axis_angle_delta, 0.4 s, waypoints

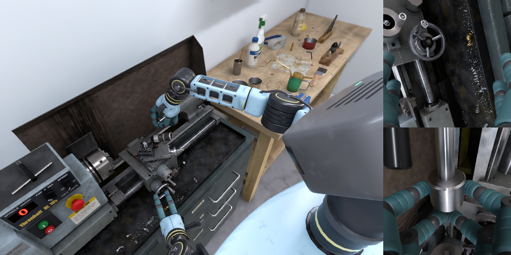R 649 67 230, 28 37 -89, -85 -34 -41, 31, tips 18 -24 130, 19 24 131, -19 5 130, -19 -4 130. L 361 164 102, 81 -3 -58, -58 6 -81, 112, tips 19 66 131, 19 -66 131, -19 -66 131, -19 66 131. Camera 35 206 857, 62 -28 -73, -43 -90 -3

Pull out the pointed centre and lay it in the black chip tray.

right position: -0.4 0.9 0.2; rotation: 0.41 -0.50 -0.76 0.3; gripper: 1.7; thumb: 0.0 2.9 -1.3; index: 0.0 -4.2 -2.5; middle: 0.0 -3.7 -3.1; ring: 0.0 3.8 -3.2
left position: 0.0 0.0 0.0; rotation: 0.35 -0.81 0.46 0.2; thumb: 0.0 0.0 0.0; middle: 0.0 0.0 0.0; ring: 0.0 0.0 0.0
